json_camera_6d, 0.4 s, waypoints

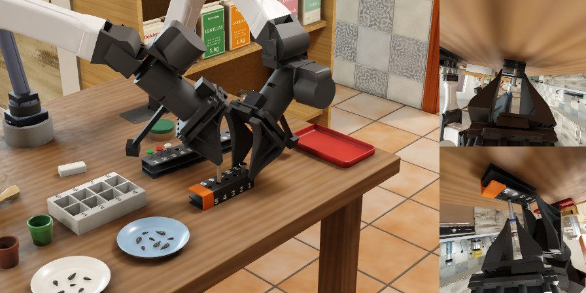R -7 19 1254, 74 59 32, -5 -43 90, 13. L 46 42 1321, -56 80 -20, 68 30 -67, 40. Camera 1476, -2 -89 -45
{"right": {"position": [-0.007, 0.019, 1.254], "rotation": [-0.669, 0.682, 0.294, -0.048, -0.435, 0.899], "gripper": 0.013}, "left": {"position": [0.046, 0.042, 1.321], "rotation": [0.474, 0.511, 0.717, 0.680, 0.304, -0.667], "gripper": 0.040}}

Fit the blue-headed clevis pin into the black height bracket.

{"right": {"position": [-0.008, 0.022, 1.256], "rotation": [-0.674, 0.679, 0.292, -0.049, -0.435, 0.899], "gripper": 0.003}, "left": {"position": [0.046, 0.042, 1.321], "rotation": [0.474, 0.511, 0.717, 0.680, 0.304, -0.667], "gripper": 0.030}}
